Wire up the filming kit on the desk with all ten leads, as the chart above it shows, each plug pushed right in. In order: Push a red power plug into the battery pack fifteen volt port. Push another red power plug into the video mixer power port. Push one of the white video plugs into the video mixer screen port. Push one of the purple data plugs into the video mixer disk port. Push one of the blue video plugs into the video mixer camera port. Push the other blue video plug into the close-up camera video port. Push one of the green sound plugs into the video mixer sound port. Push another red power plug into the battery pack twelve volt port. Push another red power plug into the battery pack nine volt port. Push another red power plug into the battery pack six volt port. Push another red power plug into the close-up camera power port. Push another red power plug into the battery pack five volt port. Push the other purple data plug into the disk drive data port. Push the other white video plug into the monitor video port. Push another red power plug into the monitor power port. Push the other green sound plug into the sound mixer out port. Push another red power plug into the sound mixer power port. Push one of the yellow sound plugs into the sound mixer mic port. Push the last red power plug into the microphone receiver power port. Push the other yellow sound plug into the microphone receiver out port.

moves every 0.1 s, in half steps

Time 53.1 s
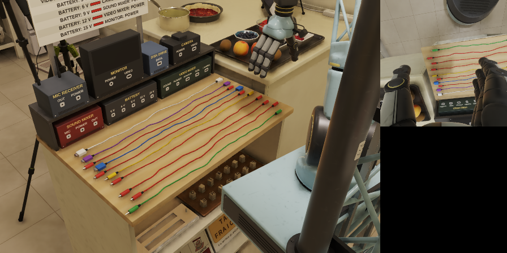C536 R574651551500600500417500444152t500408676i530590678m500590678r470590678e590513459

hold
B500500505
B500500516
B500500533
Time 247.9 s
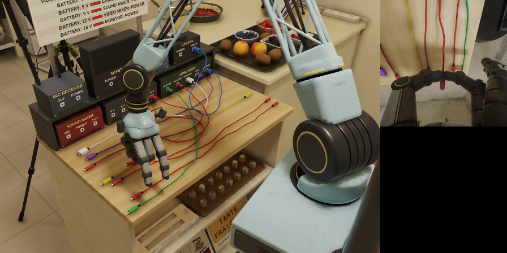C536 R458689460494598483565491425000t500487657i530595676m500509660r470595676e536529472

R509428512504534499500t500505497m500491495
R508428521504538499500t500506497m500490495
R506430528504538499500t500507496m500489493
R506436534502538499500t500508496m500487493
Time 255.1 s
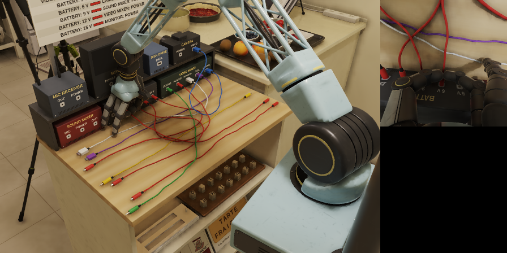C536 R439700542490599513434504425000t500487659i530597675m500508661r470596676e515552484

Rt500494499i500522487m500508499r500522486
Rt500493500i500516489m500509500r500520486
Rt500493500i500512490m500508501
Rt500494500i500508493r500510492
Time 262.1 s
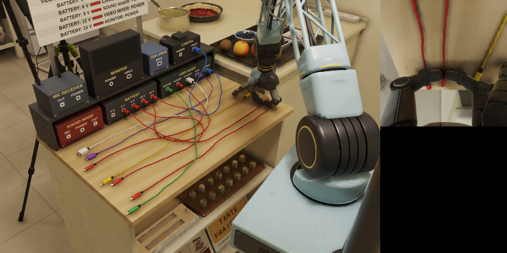C536 R572709574508599515428495569003t500485658i530624657m500511660r470621660e563545498

R501504502t500503501m500495500
Rt500504500m500496500
Rt500503498i500499502m500495497r500503497
R501500502t500503498i500495504m500494496r500501499
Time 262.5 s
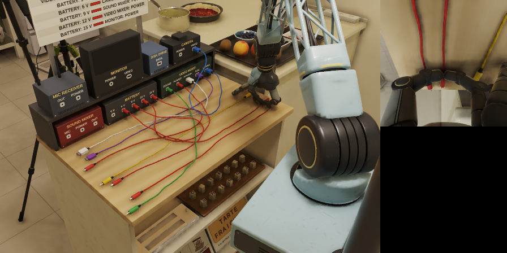C536 R572709574508599515428495569000t500487658i530625657m500509661r470620661e563545498

R501494502i500493506r500499500
R500484500i500496503m500494497
R499474496i500501499r500501499
R493464492t500503498i500502498m500494497r500501499
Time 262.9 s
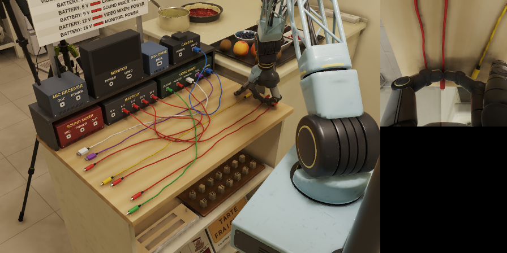C536 R572705574507599515427495569000t500487658i530615666m500509660r470615665e563543496

R487454488t500504498i500499500m500493496r500499501
R484452487i500498502r500497502
R486458486i500498501r500497502
R490470489i500499500r500496502
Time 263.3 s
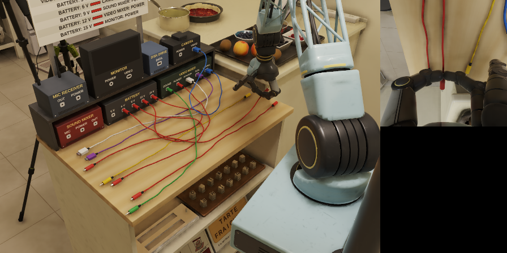C536 R569697571507599516427494568000t500487658i530610669m500508660r470611668e562537490

R493480494i500498501r500494504
R497490497i500493504r500493504
Ri500492505r500493504
hold
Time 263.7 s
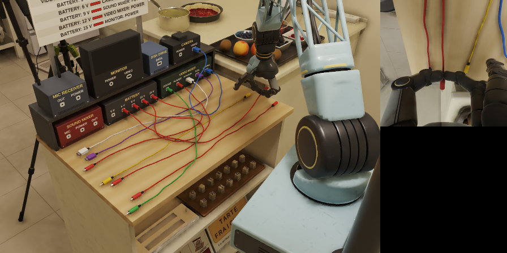C536 R568694570507599515427495569000t500487658i530604672m500508660r470604672e562535488

Ri500496502r500495502
hold
R499492498r500496502
R495478493500496500500i500498501r500495502
R490458491500488500500
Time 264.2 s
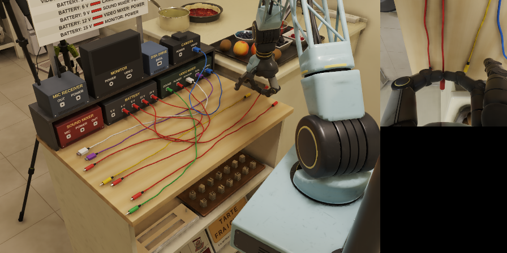C536 R568693570507599515427495568000t500487658i530600674m500508660r470598675e562534487

R483442487498480501500
R476432487498472501500i500498501m500493496
R467428491499466503500t500505497m500491495
R460428495497462503500t500506497m500490494
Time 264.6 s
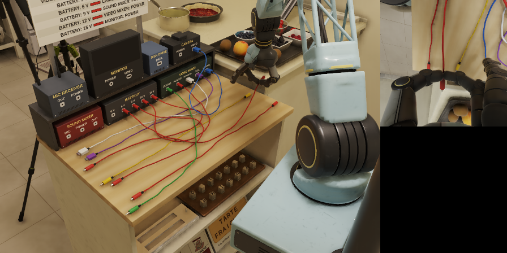C536 R563680567504599516415495553000t500487658i530598676m500508660r470594676e566526478

R455432499496460501500t500507496m500489493
R453438505496460501500t500508495i500499500m500487492
R451446505498462501500t500509495m500486491
R452456509498462501500i500499500
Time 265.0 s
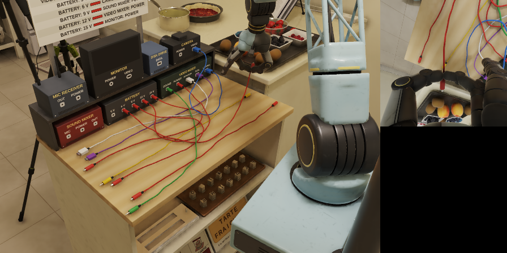C536 R555668567499599515405495531000t500487658i530596676m500508660r470594676e569522472

R450466510498462501500i500498500
R451474512496462501500
R450482514496462501500
R448490515498460501500
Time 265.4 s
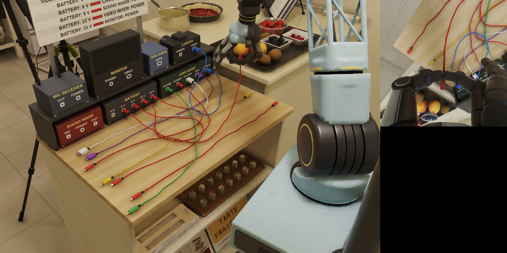C536 R543661570495599512400495500000t500488658i530594676m500508660r470594676e571522472

R446496515498460501500
R447498517498462501500
R447502519497462499500
R444504521497462499500
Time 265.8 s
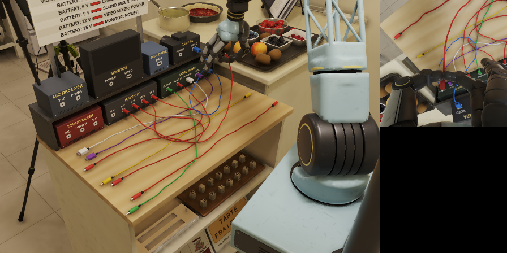C536 R534660572492599509403495476000t500488658i530594676m500508660r470594676e570526477

R442504521498462501500
R441502524498462501500
R440502528498462501500
R437502532500462500500
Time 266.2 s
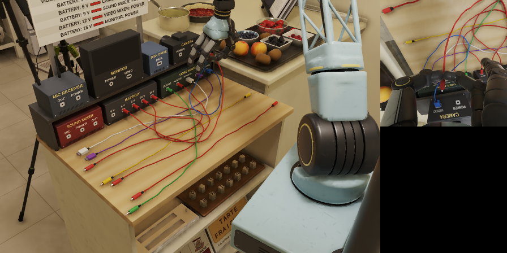C536 R520661578491599505415495447000t500488658i530594676m500508660r470594676e569532485

R435504532500462500500
R437510536499470498500
R438522540500484500500
R447530536
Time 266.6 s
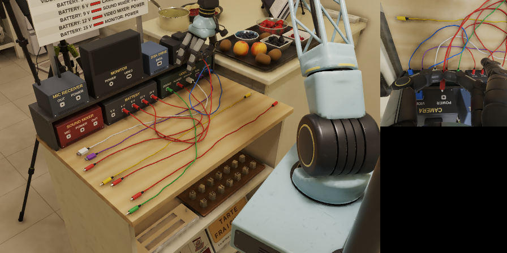C536 R509662584491600502427495431000t500488658i530594676m500508660r470594676e564540494

R465530526t500508495m500487492
R478524516m500485491
R489516510t500506497i500500501m500489494
R494508507t500504498m500493496r500499500
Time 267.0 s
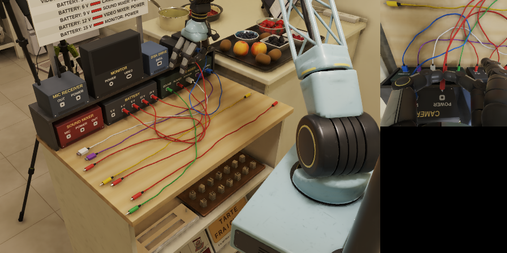C536 R502668589491600502428495431000t500488658i530594676m500508660r470594676e560546499

R497502503
hold
Rr500501500
hold
R500500500
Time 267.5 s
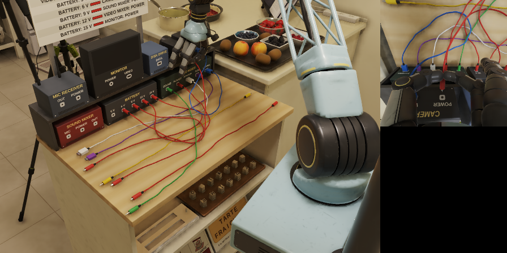C536 R501668589490600502428495431000t500488658i530594677m500508660r470594676e560547499

hold
R497500503
R490502508
R484504514
R481506518
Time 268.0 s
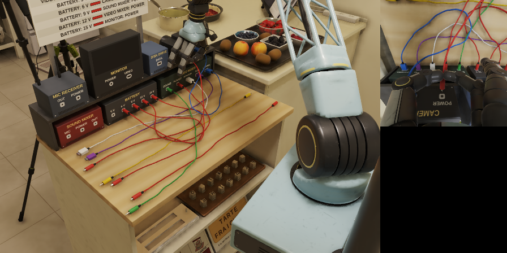C536 R500669590490599502428495431000t500488658i530594677m500508660r470594676e558548500

R483502517
R486502514
R487504511
R489506510
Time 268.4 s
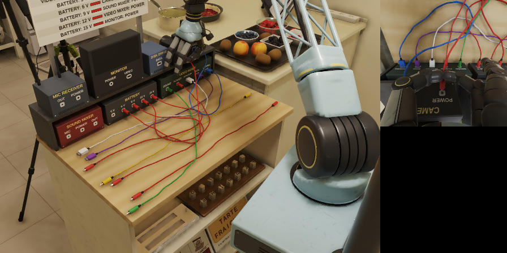C536 R496670594490600502428495431000t500488658i530594677m500508660r470594676e556552502

R491504510
R494502507
R495500504
R497498503502498499500
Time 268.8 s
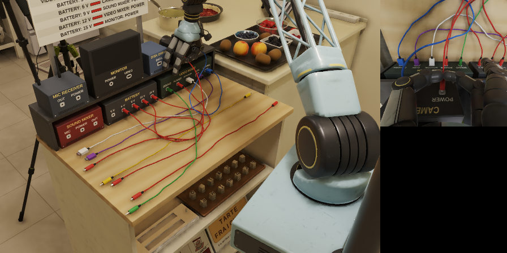C536 R495671595490600502428495431000t500488658i530594677m500508660r470594676e555553503

R499494503503496501500t500505497i500500499m500491495
R499490503503496503500t500506496m500490494
R499488503503496503500t500507496m500489493
R497488503t500508495m500487492
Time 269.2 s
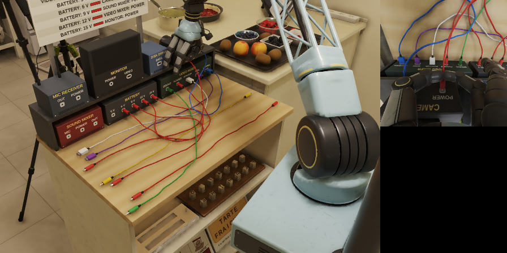C536 R495669596489599504429495429000t500487658i530594676m500508660r470594676e556552503

R495488504503496501500t500509495m500486491
R496486506503496503500m500485491
hold
R497490503
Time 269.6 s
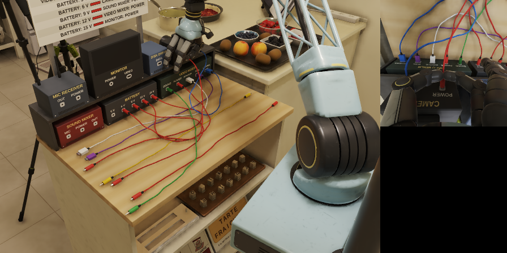C536 R495668596488599505431495428000t500487659i530594676m500508661r470594676e557551502

hold
hold
hold
hold
hold
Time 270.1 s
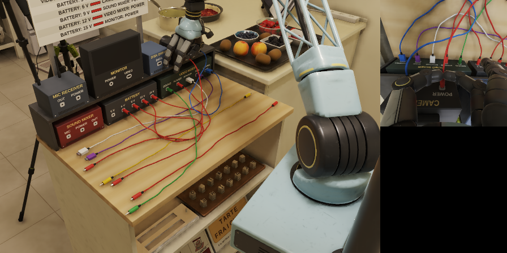C536 R495668596488599504431495428000t500487659i530594676m500508661r470594676e557551502

R492492507504496505500
R489488510507492506500
R486488514507492506500
R485490512
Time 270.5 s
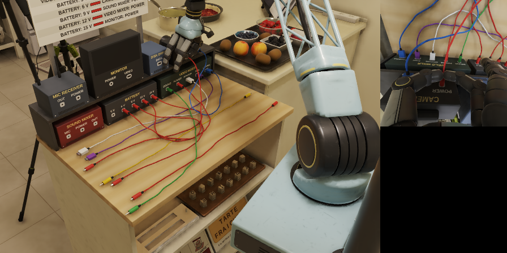C536 R494667597486599506434495425000t500487659i530594676m500509661r470594676e559551502

R489494510503498503500
R489494510
hold
hold
R493494505
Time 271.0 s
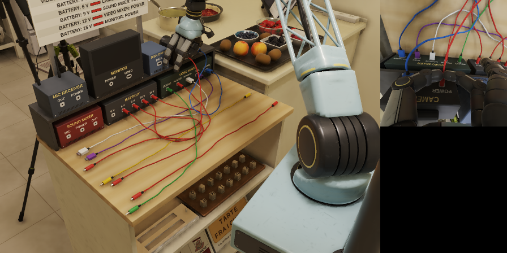C536 R494667597485599507434495425000t500487659i530594676m500509661r470594676e559551502

R496494501t500510494i500501500r500501500
R498496501501500502500t500506495i500508497m500490493r500508496
Rt500499498i500520489m500501497r500517491
Rt500494500i500522487m500508499r500522486
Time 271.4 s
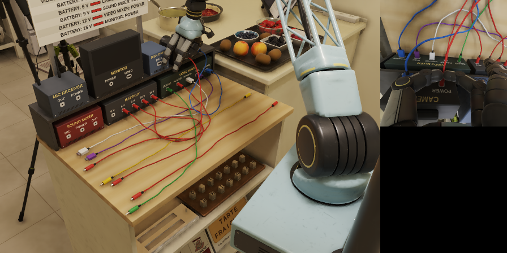C536 R494667597484599507434495425000t500487659i530603672m500509660r470602673e559551502

R499496503t500493500i500519487m500510500r500519487
R499496503t500493500i500513490m500508501r500515489
Rm500503500
Rt500498499
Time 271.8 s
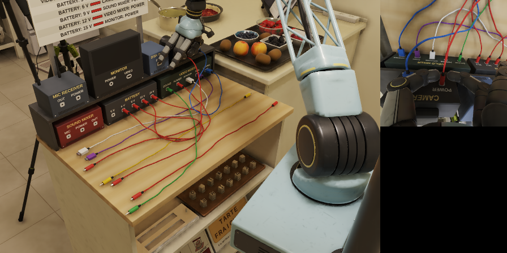C536 R494666597484598507435495425014t500480658i530623659m500518660r470622659e560551502

R499498498t500500499
R503490497t500501500
R507482495
R515478488
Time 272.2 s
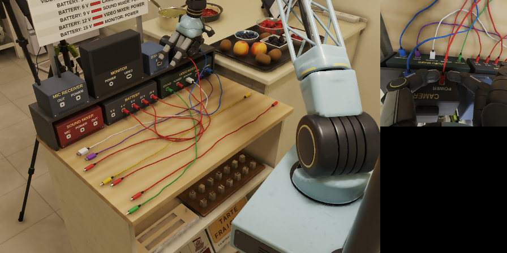C536 R495665597484598507435495425014t500480658i530625657m500518660r470624657e560549501

R525480480
R540478468
R556474460500504500500
R570478459500516500500
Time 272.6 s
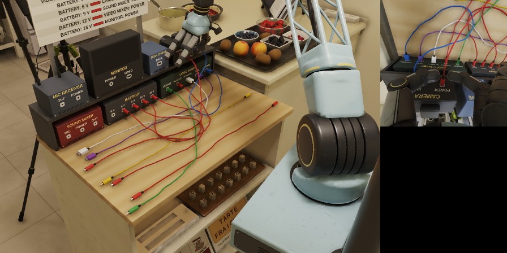C536 R502660591484598508434495425014t500480658i530625657m500518660r470624657e565542495

R578486463498530501500
R578492467498538501500
R574494471498540501500
R571494472498538501500
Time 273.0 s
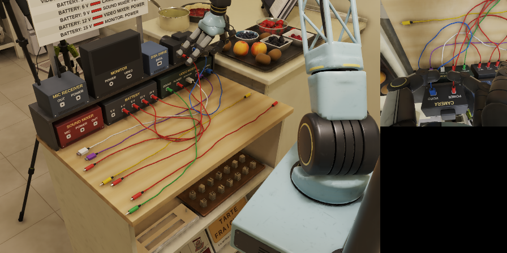C536 R518658584486598511418494443014t500480658i530625657m500518660r470624657e571532486

R569496475498538501500
R568496477498538501500
R568498477498538501500
R566500476498538501500
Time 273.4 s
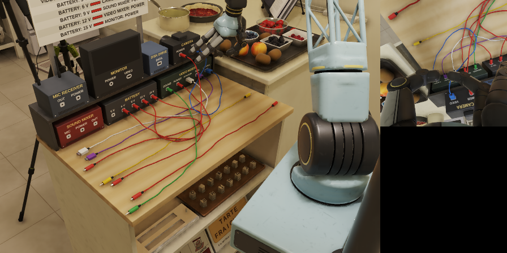C536 R532658580488598514406493468014t500480658i530625657m500518660r470625657e573527479

R566502478500540500500
R565502479500540500500
R565500480500538500500
R565500480498538501500
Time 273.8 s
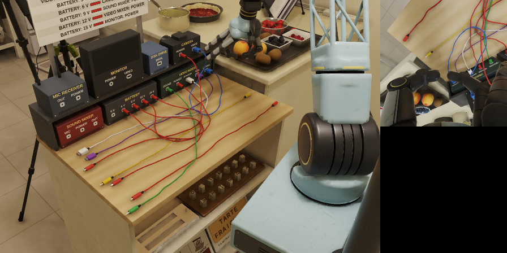C536 R546658576491598517400492495014t500480658i530625657m500518660r470625657e574522473

R565500480498538501500
R563502481500538500500
R565506480500538500500
R564510483500540500500
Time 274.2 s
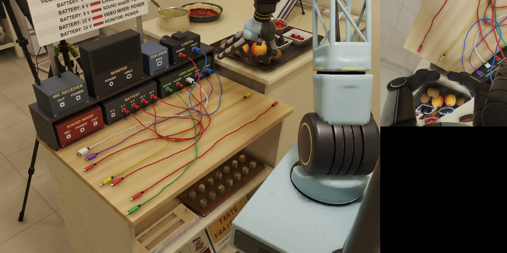C536 R557659573495598518402491519014t500480658i530625657m500518660r470625657e575520469

R564516483500540500500
R562528484500538500500
R560542484500538500500
R557558488500538500500
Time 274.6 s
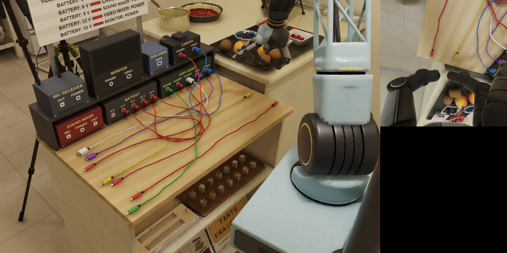C536 R572664569500598519413490549014t500480658i530625657m500518660r470625657e575520469

R550572492500538500500
R537576497500534500500
R523574500500528500500
R509560501500518500500
